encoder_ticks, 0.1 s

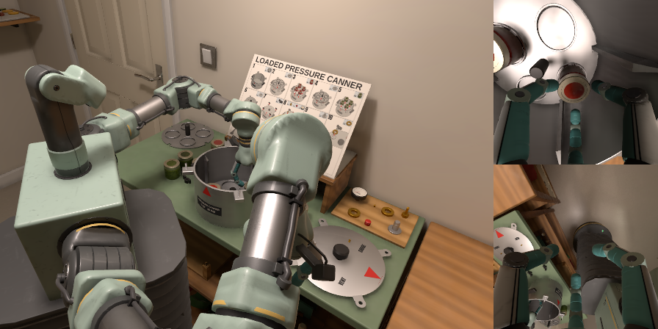R joints 157 65 -114 115 -109 148 14, 294 -353 328, 0 0 -100, -93 36 0, 59, tips 0 -38 146, 32 19 146, -32 19 146. L joints 96 39 -90 108 -124 106 81, 503 163 87, 13 -3 -99, 70 71 7, 58, tips 0 36 146, 33 -19 147, -32 -19 146. Torso joints 318. Base. Camera 113 -636 771, 34 75 -57, 92 -39 4
3833,2791,755,3361,809,3730,2209,59,0,-38,146,32,19,146,-32,19,146,3139,2487,1019,3276,632,3249,2974,58,0,36,146,33,-19,147,-32,-19,146,318,0,0,2048

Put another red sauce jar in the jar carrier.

3833,2791,755,3361,809,3730,2209,59,0,-38,146,33,19,146,-33,19,146,3199,2486,1033,3262,674,3288,2920,60,0,38,146,32,-19,146,-32,-20,146,318,0,0,2048
